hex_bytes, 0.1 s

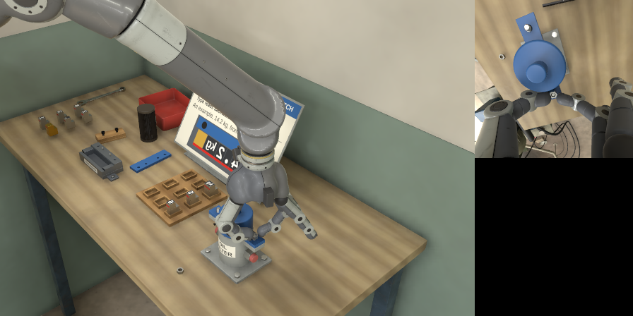R 36 714 790, 0 100 0, 94 0 33, 8, tips 0 -17 158, 30 108 170, 0 15 160, -30 107 171. Base. Camera 818, 0 56 83, 100 0 0

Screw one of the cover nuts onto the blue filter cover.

8018058018027FF57CF028008227FA8008747AC8007DB7FF80087579E800800800
